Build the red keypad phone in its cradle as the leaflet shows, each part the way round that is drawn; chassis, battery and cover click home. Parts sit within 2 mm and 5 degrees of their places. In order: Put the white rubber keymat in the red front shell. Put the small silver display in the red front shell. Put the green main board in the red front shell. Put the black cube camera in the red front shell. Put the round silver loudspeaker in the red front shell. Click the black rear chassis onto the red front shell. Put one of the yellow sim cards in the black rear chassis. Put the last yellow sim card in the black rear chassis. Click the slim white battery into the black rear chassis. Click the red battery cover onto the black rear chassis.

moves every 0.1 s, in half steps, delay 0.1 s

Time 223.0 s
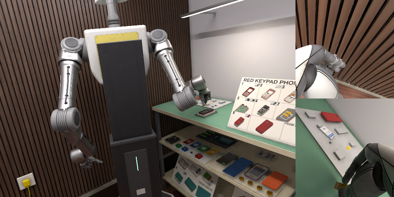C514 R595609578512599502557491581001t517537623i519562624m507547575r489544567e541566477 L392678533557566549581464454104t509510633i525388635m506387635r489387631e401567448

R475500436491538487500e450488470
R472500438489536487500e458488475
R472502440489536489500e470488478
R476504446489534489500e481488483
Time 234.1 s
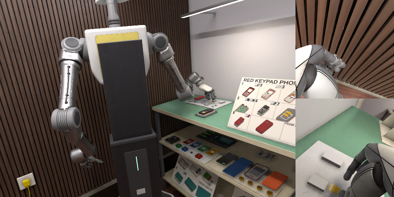C514 R620614618521597509556496417011t517532622i518570623m507547580r489543571e555577558 L392678533557566549581464454104t509510633i525388635m506387635r489387631e401567448

hold
hold
hold
hold
hold
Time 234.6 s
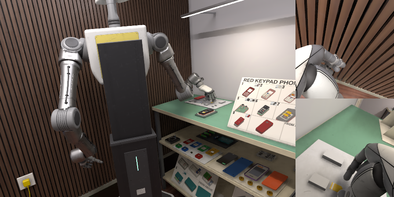C514 R620615618521597509556496417011t517532622i518570623m507547580r489543571e555577558 L392678533557566549581464454104t509510633i525388635m506387635r489387631e401567448

R498496496
hold
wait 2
R502506502
R506512506500500502500
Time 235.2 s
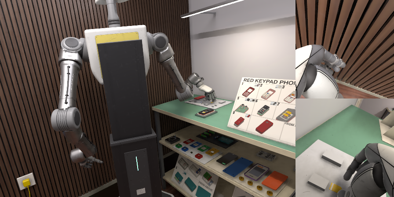C514 R620615617521597509556496417011t517532622i518570623m507547580r489543571e555578558 L392678533557566549581464454104t509510633i525388635m506387635r489387631e401567448

R508514507
R506512504
R502510500
R498508498
